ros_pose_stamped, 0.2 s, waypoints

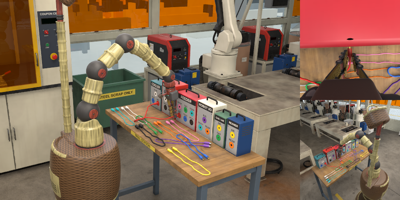R 665 79 66, 19 0 -98, 0 -100 0, 14. Base. Camera -619 -1742 958, 49 81 -34, 86 -51 1
pose: {position: {x: 0.6654, y: 0.0786, z: 0.0664}, orientation: {x: 0.996, y: 0.000, z: 0.093, w: 0.001}}
gripper: {position: 0.0140}
base: {forward: 0.0000, left: 0.0000, turn_left: 0.000}

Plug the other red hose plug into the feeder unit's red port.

pose: {position: {x: 0.6678, y: 0.0785, z: 0.0669}, orientation: {x: 0.995, y: 0.001, z: 0.096, w: 0.001}}
gripper: {position: 0.0001}
base: {forward: 0.0001, left: 0.0000, turn_left: 0.000}
